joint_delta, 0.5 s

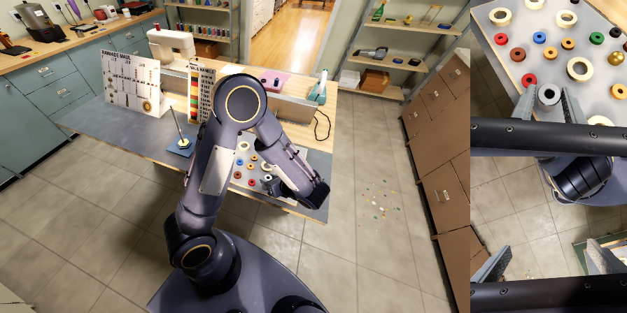R joints -32 -30 -3 104 -21 115 22, 179 -280 349, 0 0 -100, 0 100 0, 110. L joints -24 42 17 118 -70 81 -27, 391 140 79, 31 64 -70, 90 -44 0, 37. Torso joints 506. Camera 33 42 653, 51 36 -78, 57 -82 0

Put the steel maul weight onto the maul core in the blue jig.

L500500500499500500499463
